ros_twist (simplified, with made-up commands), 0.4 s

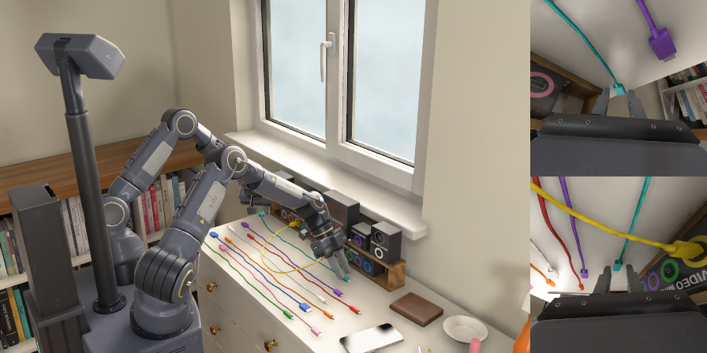R 606 -207 24, 16 -52 -84, 95 30 0, 27. L 630 289 23, 40 37 -84, -69 73 0, 32. Base. Camera -311 -1281 927, 48 79 -39, 84 -54 -4

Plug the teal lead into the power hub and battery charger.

right_twist: {linear: {x: -0.001, y: -0.001, z: -0.018}, angular: {x: 0.00, y: 0.00, z: 0.00}}
right_gripper: {position: 0.027}
left_twist: {linear: {x: 0.000, y: 0.001, z: -0.016}, angular: {x: 0.00, y: 0.00, z: 0.00}}
left_gripper: {position: 0.032}
cmd_vel: {linear: {x: 0.000, y: 0.000}, angular: {z: 0.000}}
